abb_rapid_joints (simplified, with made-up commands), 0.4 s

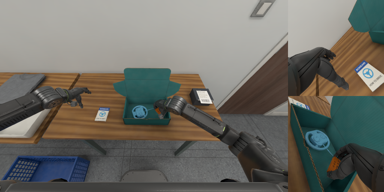R joints 33 39 -55 113 31 -66 31, 476 -88 75, 0 0 -100, 87 50 0, 45, tips 12 8 105, 18 65 105, 3 66 105, -10 67 102, -23 62 91. L joints 44 81 -61 116 50 -39 39, 501 341 163, 14 -3 -99, -98 17 -14, 81, tips 13 9 104, 17 -88 104, 3 -88 105, -11 -88 102, -24 -87 86. Torso joints 773. Base. Head 0 50. Camera 130 1 639, 64 0 -77, 0 -100 0
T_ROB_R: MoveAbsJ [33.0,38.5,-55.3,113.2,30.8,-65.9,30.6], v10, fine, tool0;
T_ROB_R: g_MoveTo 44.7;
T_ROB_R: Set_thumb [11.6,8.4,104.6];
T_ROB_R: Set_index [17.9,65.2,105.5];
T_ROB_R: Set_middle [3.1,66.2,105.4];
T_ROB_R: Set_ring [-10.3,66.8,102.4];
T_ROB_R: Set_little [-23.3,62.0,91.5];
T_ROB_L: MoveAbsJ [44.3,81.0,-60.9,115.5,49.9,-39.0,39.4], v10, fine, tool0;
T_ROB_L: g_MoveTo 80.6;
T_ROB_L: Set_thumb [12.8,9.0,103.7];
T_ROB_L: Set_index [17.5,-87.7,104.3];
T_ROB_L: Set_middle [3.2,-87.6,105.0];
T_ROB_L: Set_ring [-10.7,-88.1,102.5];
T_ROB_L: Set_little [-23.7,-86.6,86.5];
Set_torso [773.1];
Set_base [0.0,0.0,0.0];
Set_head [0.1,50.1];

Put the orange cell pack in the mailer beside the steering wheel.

T_ROB_R: MoveAbsJ [29.0,36.8,-57.0,106.4,26.5,-58.4,29.4], v150, fine, tool0;
T_ROB_R: g_MoveTo 30.2;
T_ROB_R: Set_thumb [11.9,32.5,100.6];
T_ROB_R: Set_index [16.7,52.2,103.3];
T_ROB_R: Set_middle [3.4,58.0,104.1];
T_ROB_R: Set_ring [-10.5,62.2,101.4];
T_ROB_R: Set_little [-23.3,61.9,91.5];
T_ROB_L: Set_thumb [13.0,9.2,103.9];
T_ROB_L: Set_index [17.4,-87.8,104.5];
T_ROB_L: Set_middle [3.2,-87.4,105.0];
T_ROB_L: Set_little [-23.4,-86.9,86.1];
Set_base [0.0,0.1,0.0];
